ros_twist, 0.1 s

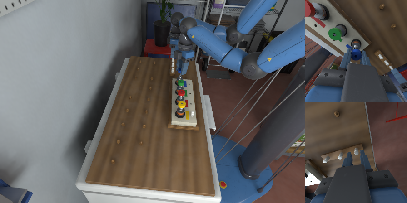R 495 -375 80, 0 0 -100, -11 -99 0, 27. L 455 -114 138, 0 1 -100, 56 -83 0, 31. Base. Camera 541 684 654, 5 -72 -69, -100 -10 2

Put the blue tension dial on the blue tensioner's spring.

right_twist: {linear: {x: 0.000, y: 0.000, z: 0.000}, angular: {x: 0.00, y: 0.00, z: 0.00}}
right_gripper: {position: 0.027}
left_twist: {linear: {x: 0.001, y: -0.003, z: -0.023}, angular: {x: 0.00, y: 0.00, z: 0.00}}
left_gripper: {position: 0.023}
cmd_vel: {linear: {x: 0.000, y: 0.000}, angular: {z: 0.00}}
